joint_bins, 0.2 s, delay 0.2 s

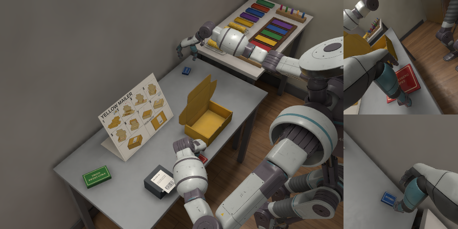R joints 78 28 -33 58 49 -66 -10, 966 -308 127, -1 -1 -100, 94 33 -1, 68, tips 21 14 153, 30 102 155, 6 103 154. L joints 37 65 -37 121 85 -58 -57, 489 240 35, 11 0 -99, -1 100 0, 84, tips 21 13 152, 21 -129 153, 9 -54 93. Torso joints 485. Base. Camera -56 1109 1528, 42 -51 -75, -78 -63 0

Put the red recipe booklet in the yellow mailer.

128 128 128 128 128 128 128 146 128 128 128 128 128 128 128 128 128 130 126 128 126 130 125 128 179 128 128 128 128 128 128 128 128 128 128 128 128 128
